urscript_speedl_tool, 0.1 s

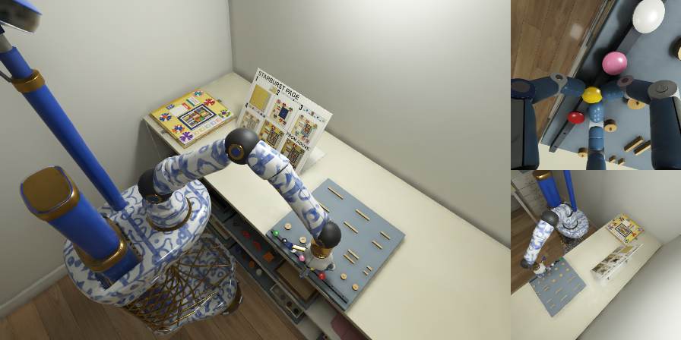R 192 954 330, 0 100 0, 73 0 68, 17, tips 0 -22 133, 12 7 132, -12 7 133. Base. Camera 983, 0 79 62, 100 0 0

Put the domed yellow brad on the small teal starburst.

speedl(in_tool([-0.001, 0.001, -0.027, 0.00, 0.00, 0.00]), a=5)
rq_move(251)
set_thumb([0.000, 0.000, 0.000])
set_index([0.000, 0.000, 0.000])
set_middle([0.000, 0.000, 0.000])
set_base([0.000, 0.000, 0.00])
